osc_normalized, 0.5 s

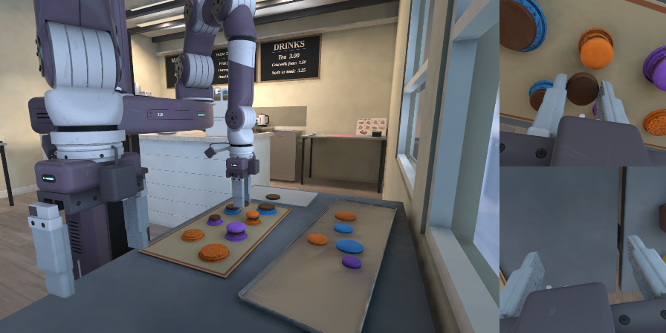R 285 -374 121, 1 0 -100, 0 -100 0, 94. L 279 58 61, 0 1 -100, 0 -100 -1, 35. Base. Camera 554 -580 285, -36 91 -18, 93 37 0

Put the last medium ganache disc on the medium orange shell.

[0.000, 0.000, 0.000, 0.000, 0.000, 0.000, -1.00, -0.299, -0.621, 0.002, 0.000, -0.013, 0.001, 0.27, 0.000, 0.000, 0.000]
